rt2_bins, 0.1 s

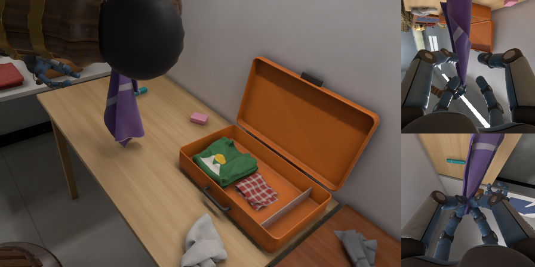R 663 17 474, 17 61 -77, -81 53 24, 6, tips 0 -14 175, 11 2 174, 1 12 175, -10 -4 173. L 557 243 280, 57 -80 -17, 51 51 -69, 61, tips 0 40 179, 40 0 179, 0 -40 179, -39 0 179. Base. Camera 242 -866 850, 53 59 -61, 78 -62 8

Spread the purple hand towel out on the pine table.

0 129 128 128 120 123 135 255 128 128 128 128 128 128 128 128 128 128 128 128 128 128 128 128 128 128 175 128 128 128 128 128 128 128 128 128 128 128 128 128 128 128
